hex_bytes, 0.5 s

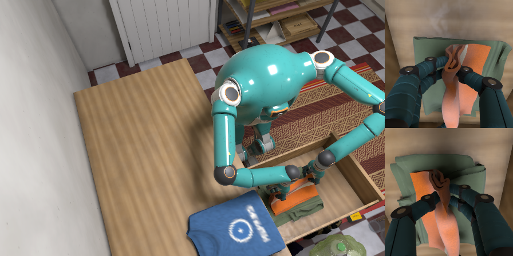R 374 1384 438, -7 100 -3, -36 1 93, 8, tips 0 -19 144, 12 6 147, -12 5 148. L 553 1386 515, -1 100 1, 37 1 -93, 3, tips 0 12 143, 12 -8 145, -12 -9 145. Base. Camera 2103, -2 86 50, 100 2 0

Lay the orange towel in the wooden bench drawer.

7E992693C7C27E87FEFEE8008008008008008008008008008046DF9438477FD804FFF800800800800800800800800800800800800
